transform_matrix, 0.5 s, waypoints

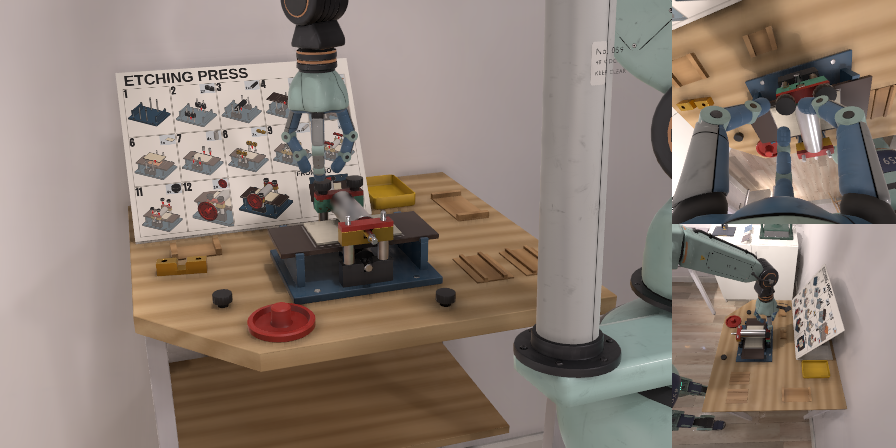R 501 265 148, 0 0 -100, -74 -67 0, 38, tips 0 -27 146, 23 14 146, -23 13 146. Base. Camera -558 561 482, 89 -27 -36, -30 -95 -2
matrix: 0.669 -0.743 -0.002 0.501 -0.743 -0.669 -0.003 0.265 0.001 0.003 -1.000 0.148; gripper: 0.038; thumb: 0.000 -0.027 0.146; index: 0.023 0.014 0.146; middle: -0.023 0.013 0.146
base: 0.000 0.000 0.000

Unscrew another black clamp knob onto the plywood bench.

matrix: 0.670 -0.743 -0.003 0.500 -0.743 -0.670 -0.003 0.262 0.000 0.004 -1.000 0.124; index: 0.023 0.013 0.146; middle: -0.024 0.014 0.146
